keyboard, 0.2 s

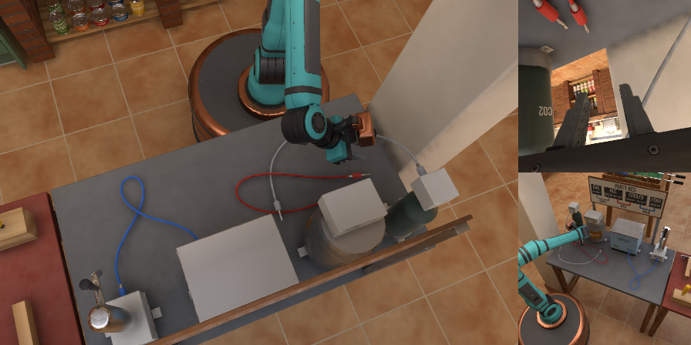R 334 1011 455, 77 64 2, -4 1 100, 34. Camera 1161, 6 93 35, 100 -7 0

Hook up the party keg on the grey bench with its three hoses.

> a4 f25 s10 q8
